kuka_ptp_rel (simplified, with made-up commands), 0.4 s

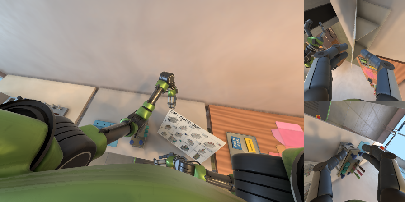R joints -85 -51 135 -17 -71 -26, 113 -31 194, -5 74 -67, -52 56 65, 37, tips 0 -28 146, 12 26 147, -12 26 146. L joints -26 26 85 23 -97 -159, 481 -92 291, -61 -25 -75, 77 -39 -50, 30, tips 0 24 145, 12 -23 147, -12 -23 147. Torso joints 791. Base. Camera 99 9 975, 50 8 -86, 16 -99 0

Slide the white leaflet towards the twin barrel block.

R: PTP_REL {A1 -0.05, A2 -0.01, A3 0.00, A4 -0.02, A5 -0.01, A6 0.05}
R: GRIP(36.6)
L: PTP_REL {A1 -1.87, A2 -3.58, A3 1.14, A4 -0.58, A5 2.92, A6 0.69}
L: GRIP(19.6)
L: SET_thumb({thumb_x 0.0, thumb_y -5.6, thumb_z 0.0})
L: SET_index({index_x 0.0, index_y 4.9, index_z -1.0})
L: SET_middle({middle_x 0.0, middle_y 3.8, middle_z -0.5})
